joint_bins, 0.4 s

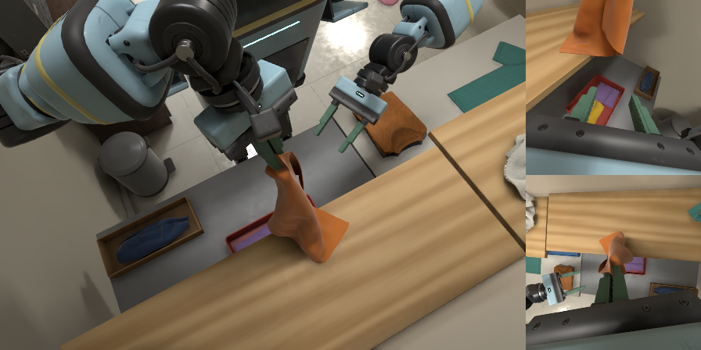R joints 149 36 -92 91 116 -93 45, 440 -150 636, 36 18 -91, 28 -96 -7, 2. L joints 135 47 -118 137 65 -17 44, 367 23 414, 30 -81 -50, -94 -35 1, 55. Torso joints 499. Base. Camera 610 -234 1045, -35 13 -93, 47 88 -6

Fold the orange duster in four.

129 132 137 143 129 122 103 7 130 129 123 128 131 133 121 127 128 128 128 128
